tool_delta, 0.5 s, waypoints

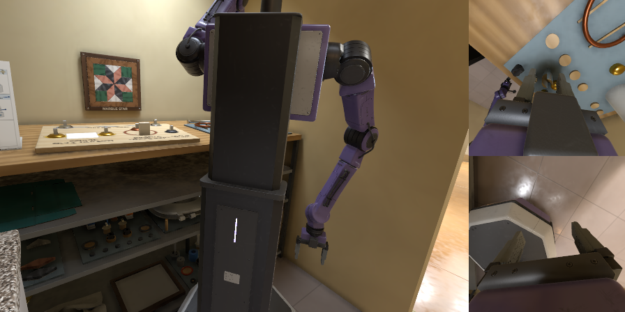R 362 660 872, 0 100 0, 96 0 -27, 94. L -35 115 1241, -1 100 0, 15 0 99, 44. Base. Camera 1082, 2 27 96, 100 -7 0

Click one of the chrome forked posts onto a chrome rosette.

R500500500 L462510515500499495500 B500500500
